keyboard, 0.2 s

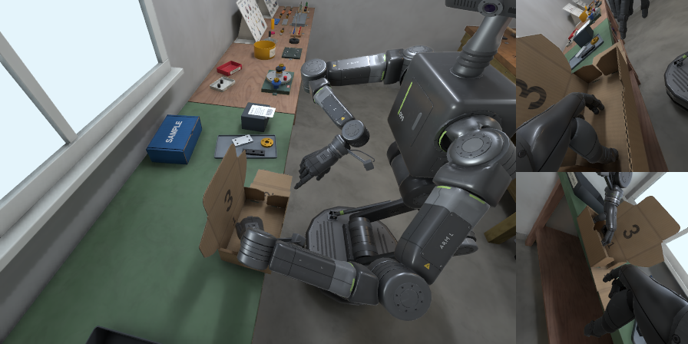R 174 636 523, -23 97 9, -85 -15 -51, 61, tips 15 -5 124, 15 98 126, 6 44 74, -10 40 66, -21 39 59. L -11 672 317, -4 100 0, 14 1 -99, 77, tips 15 0 124, 24 -92 125, 6 -91 125, -10 -40 66, -22 -39 60. Base. Camera 1489, 0 74 67, 100 0 0

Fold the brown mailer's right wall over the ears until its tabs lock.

R> d5 f38 w1 k1 e2 j8 L> z3 thumb -1 -1 1 index 0 0 1
